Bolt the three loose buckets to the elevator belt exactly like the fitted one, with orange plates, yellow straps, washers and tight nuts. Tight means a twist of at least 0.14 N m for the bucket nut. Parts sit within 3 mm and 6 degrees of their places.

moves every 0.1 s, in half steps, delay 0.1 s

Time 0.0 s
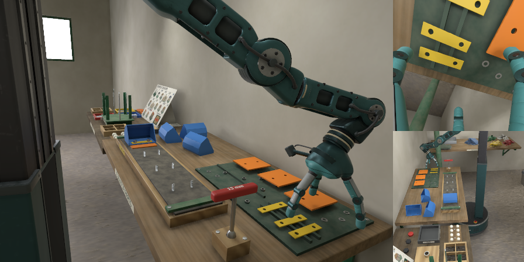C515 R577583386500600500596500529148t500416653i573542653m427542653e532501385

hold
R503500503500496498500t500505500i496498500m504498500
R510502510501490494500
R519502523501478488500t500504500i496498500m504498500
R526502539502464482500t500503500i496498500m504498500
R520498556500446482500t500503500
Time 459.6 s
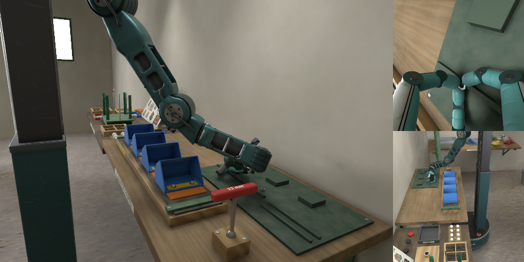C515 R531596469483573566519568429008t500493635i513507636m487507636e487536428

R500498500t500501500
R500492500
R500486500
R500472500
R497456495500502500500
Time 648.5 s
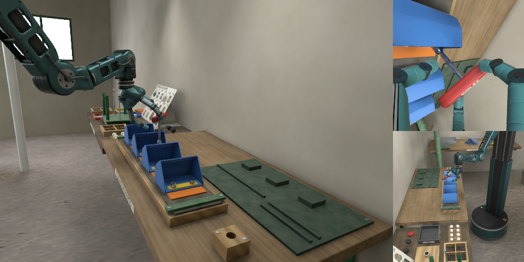C515 R460556490567574510573432511072t500456652i538522652m462522652e404514429

R511490523513612540500m500500501
R517488516524610540500
R516488510531602536500
R504496499513534513500
R488506489485450486500m500500499
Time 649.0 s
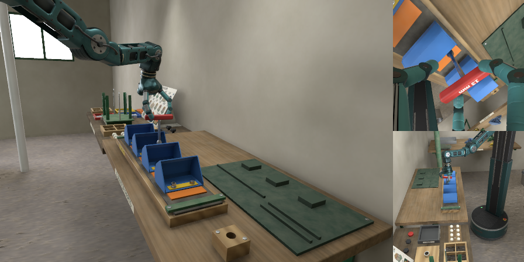C515 R462553496524593472558463428072t500456652i538522652m461522653e421492444

R479512483475402466500
R482512481479388458500
R489508475486388462500
R501500469495388468500
R509490469501388478500
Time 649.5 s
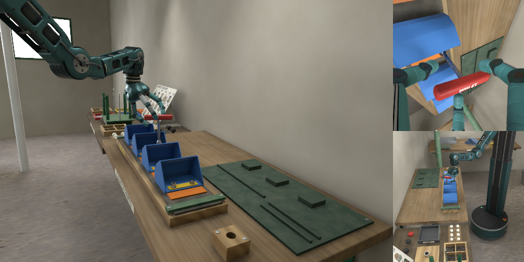C515 R459555492562578494578438491072t500456652i538522652m461522652e407508435

R513478472503390488500
R515476479501392496500
R518480486500392498500
R520488492498390500500
R522492495498390500500
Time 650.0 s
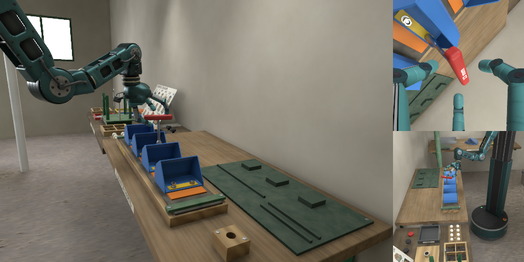C515 R462550487542571556543429556072t500456652i538522652m461522652e407520416

R526496496494390501500
R527496500482390498500
R525492508473388492500
R521490515467386482500
R514498518465390474500
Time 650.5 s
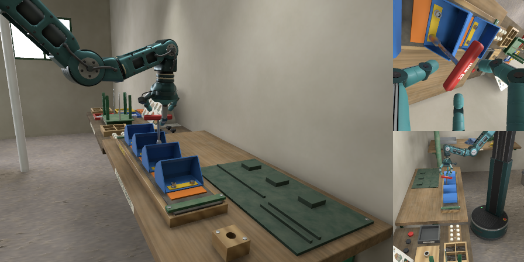C515 R467548486477579557470438572072t500456652i538522652m461522652e426506424

R508520520467390464500
R503534515478418468500
R496530499498500498500
R491520484519574525500
R489514477532606532500
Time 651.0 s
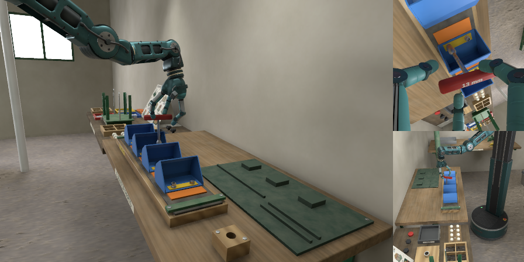C515 R469554488466591523424459550072t500456652i538522652m461522652e430494434

R482510480535610526500
R474508488533612518500
R468508495526612510500
R469504503518610502500
R473500508508610500500m501499500
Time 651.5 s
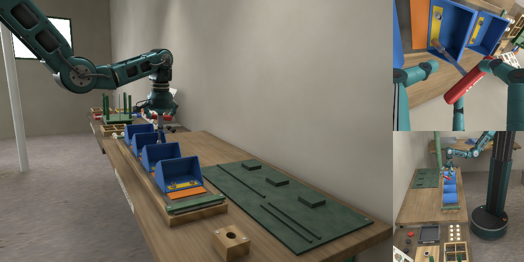C515 R465556486497574568496432573072t500456652i538522652m461523652e418515417

R479500512504608501500
R482502514502608500500
R488500518500608502500
R489498520499610504500
R492498525497612512500
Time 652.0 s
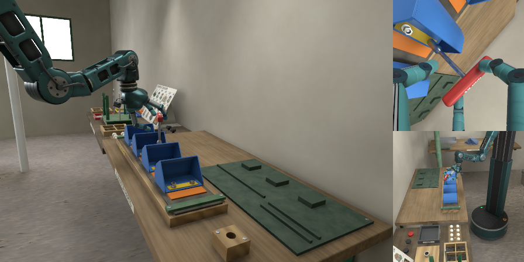C515 R461556489561571534563430534072t500456652i538522652m461522652e403518423

R496496526497612522500
R502492525503612531500
R509490523512612538500
R515488516522610540500
R518488512530608540500
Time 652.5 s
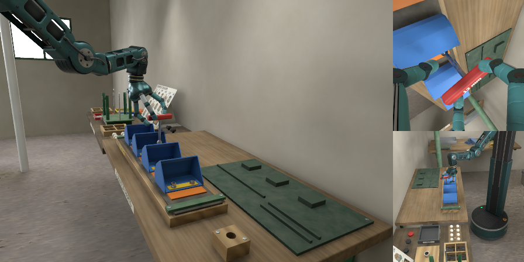C515 R460554494543587475573450454072t500456652i538522652m461522652e417495444

R515492507526580529500
R506496501514536511500
R500500500
R498500502500500500500
hold
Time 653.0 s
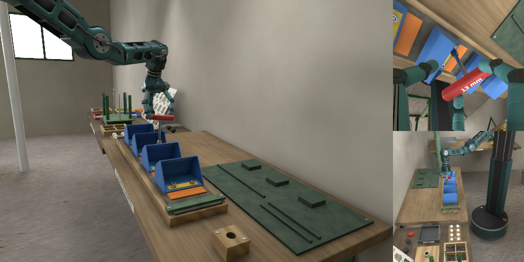C515 R462553496516595474549470418072t500456652i538522652m462522652e423492443

hold
hold
hold
R492506492485454486500
R483512486472410471500
